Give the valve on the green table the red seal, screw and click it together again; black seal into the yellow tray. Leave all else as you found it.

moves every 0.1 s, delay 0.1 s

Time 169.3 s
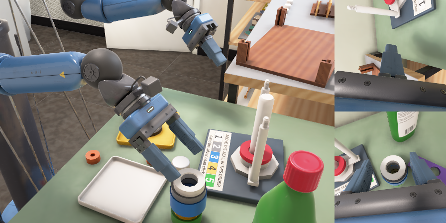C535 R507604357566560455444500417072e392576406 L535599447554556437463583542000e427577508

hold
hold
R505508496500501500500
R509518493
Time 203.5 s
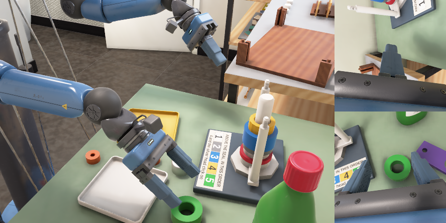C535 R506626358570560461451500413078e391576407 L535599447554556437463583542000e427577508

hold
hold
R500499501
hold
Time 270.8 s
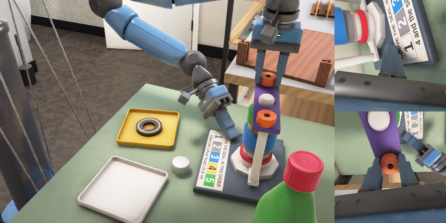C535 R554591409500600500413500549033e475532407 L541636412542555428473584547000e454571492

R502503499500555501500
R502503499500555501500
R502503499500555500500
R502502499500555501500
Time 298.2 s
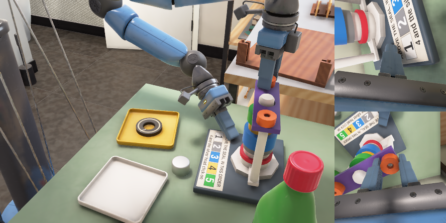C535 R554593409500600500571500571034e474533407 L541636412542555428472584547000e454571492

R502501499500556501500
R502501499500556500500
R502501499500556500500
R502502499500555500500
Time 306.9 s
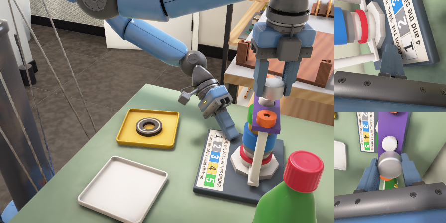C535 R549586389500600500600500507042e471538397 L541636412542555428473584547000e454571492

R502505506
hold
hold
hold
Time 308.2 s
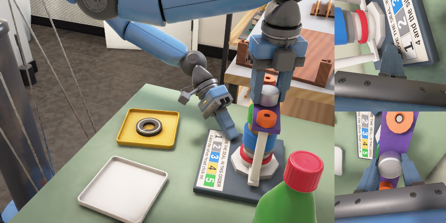C535 R549592391500600500600500509042e470539398 L541636412542555428472584547000e454571492

R501510499
R501513499
R501515499
R501518499
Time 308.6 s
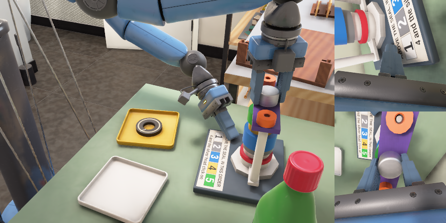C535 R549592391501600500600500509042e470538398 L541636412542555428473584547000e454571492

hold
hold
hold
R501512499
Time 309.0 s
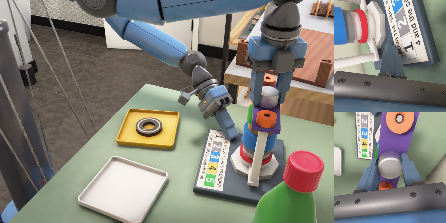C535 R549592391500600500600500509042e471538398 L541636412543554428473584547000e454571492

R501507499
R501502500
R501497500 L499510501502500501500
hold
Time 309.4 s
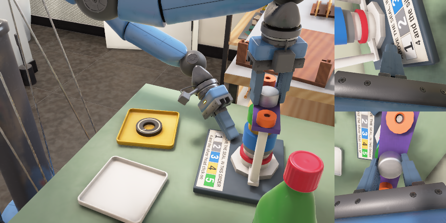C535 R549592391500600500600500509042e470539398 L541636412543555428472584547000e454571492

R501496500
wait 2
R502499500
R502500500500500500512
R502501500
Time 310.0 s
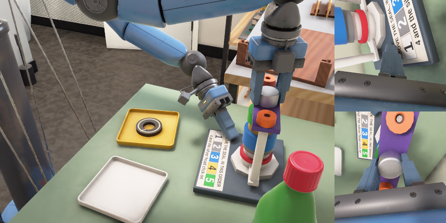C535 R549592391500600500600500509042e470539398 L541636412543554428472584547000e454571492

hold
hold
hold
hold
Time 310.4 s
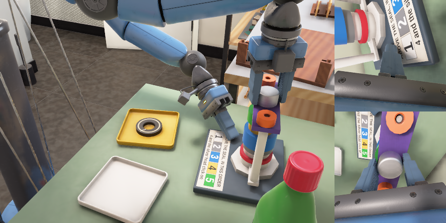C535 R549592391500600500600500509054e470539398 L541636412543554428472584547000e454571492

R501502499
hold
hold
hold
R502486499 L498493502
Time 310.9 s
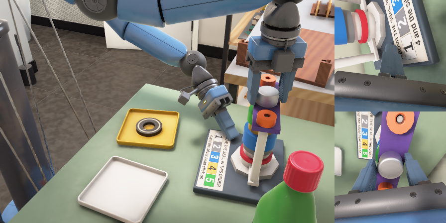C535 R549592391500600500600500509054e470539398 L541636412543554428472584547000e454571492

R502470497 L497477506
R500465488 L495464517
R496467477500500501506 L488465532500500500540
R495472468 L483472541500500500540
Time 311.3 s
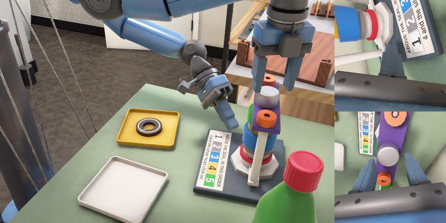C535 R550581387500600500600500509054e472536395 L539625418542556429471583548000e444575499

R495480463 L482481545500500500540
R496489464 L484489543500500500540
R498494468 L487494537500500500540
R499498481500500500500 L492497522500500500540
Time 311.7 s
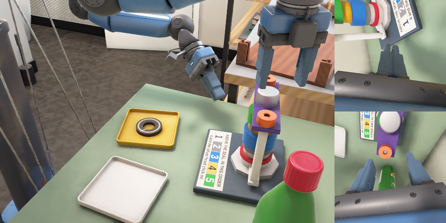C535 R548573372500600500600500509060e472533387 L531617437542556429471583548018e431576507

L497500508500500500535
hold
L500500500
hold
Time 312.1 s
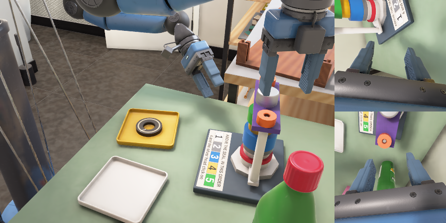C535 R548572369500600500600500509060e472533387 L530617441542556429471583548060e429577507

hold
hold
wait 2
R498499500
R497498500
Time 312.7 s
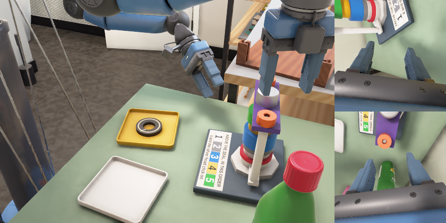C535 R548572369500600500600500509060e472533387 L530617441542556429471583548060e430577507

hold
hold
hold
hold
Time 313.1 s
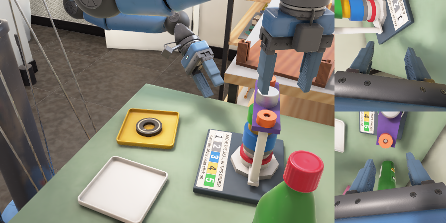C535 R547572369500600500600500509060e472533387 L530617441542556429471583548060e430577507

hold
hold
hold
hold
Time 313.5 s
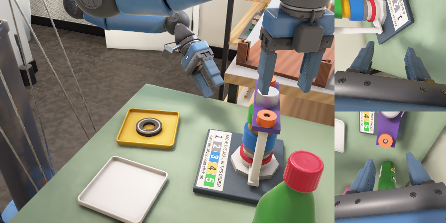C535 R547572369500600500600500509060e472533387 L530617441542556429471583548060e430577507

hold
hold
hold
hold
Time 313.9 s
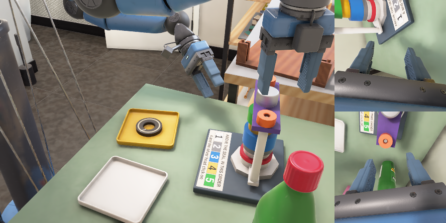C535 R547572369500600500600500509060e472533387 L530617441542556429471583548060e430577507

done
